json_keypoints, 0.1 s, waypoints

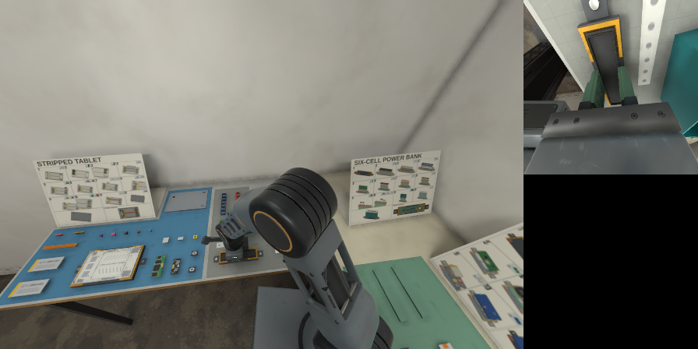R 289 288 853, 0 0 -100, 98 19 0, 25. Base. Camera 22 172 1531, 72 6 -69, 8 -100 0
{"arm": {"points": [289.3, 288.3, 972.8, 267.2, 284.2, 852.9, 310.9, 292.8, 852.8]}, "base": [0.0, 0.0, 0.000]}

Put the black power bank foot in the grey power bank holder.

{"arm": {"points": [288.5, 289.0, 963.8, 278.3, 286.6, 843.8, 297.9, 290.4, 843.7]}, "base": [0.3, 0.0, 0.000]}
